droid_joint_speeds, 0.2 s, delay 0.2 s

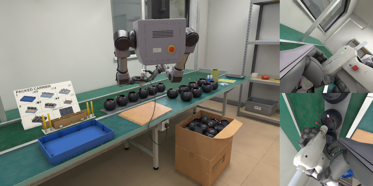R joints 25 -4 86 63 -102 108, 530 -8 247, -7 98 19, -2 19 -98, 63, tips 15 7 124, 24 85 125, 5 85 126, -14 80 122, -35 80 109. L joints 30 -2 58 87 -67 -9, 593 -8 196, -25 -96 -11, -96 26 -8, 39, tips 15 -17 125, 23 -71 125, 5 -71 125, -13 -66 122, -32 -65 109. Torso joints 540. Base. Camera -1150 352 605, 94 -18 -29, -20 -98 -4

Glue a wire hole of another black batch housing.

[0.00, 0.00, 0.01, 0.00, 0.00, 0.00, 0.50, 0.000, 0.000, 0.000, 0.000, 0.000, 0.000, 0.000, 0.000, 0.000, 0.000, 0.000, 0.000, 0.000, 0.000, 0.000, -0.01, 0.00, 0.01, 0.00, 0.00, 0.00, 0.75, 0.000, 0.000, 0.000, 0.000, 0.000, 0.000, 0.000, 0.000, 0.000, 0.000, 0.000, 0.000, 0.000, 0.000, 0.000, 0.000, 0.000, 0.000, 0.00]
